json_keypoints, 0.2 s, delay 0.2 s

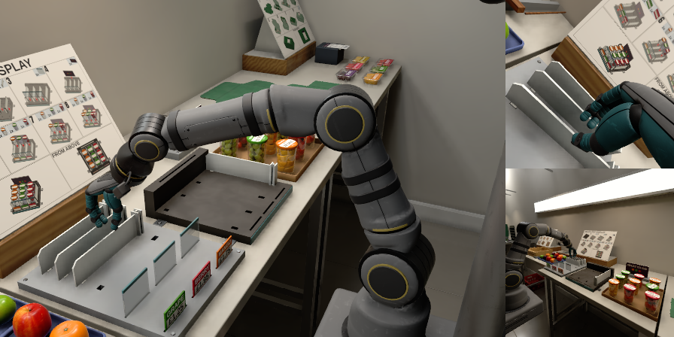R 574 95 893, 0 0 -100, 100 0 0, 17, tips 13 24 104, 18 54 106, 3 54 105. Base. Camera 13 700 1401, 36 -82 -45, -91 -41 2
{"arm": {"points": [573.4, 95.4, 1013.0, 555.2, 95.2, 892.9, 592.6, 95.3, 893.0], "thumb": [12.5, 23.9, 104.5], "index": [17.6, 54.4, 105.5], "middle": [3.0, 53.6, 105.0]}, "base": [0.0, 0.0, 0.000]}

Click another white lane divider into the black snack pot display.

{"arm": {"points": [575.0, 93.2, 976.2, 562.7, 93.2, 856.2, 586.3, 93.5, 856.2], "thumb": [12.6, 31.2, 104.5], "index": [17.6, 45.4, 105.7], "middle": [3.0, 46.7, 105.1]}, "base": [0.0, 0.1, 0.000]}
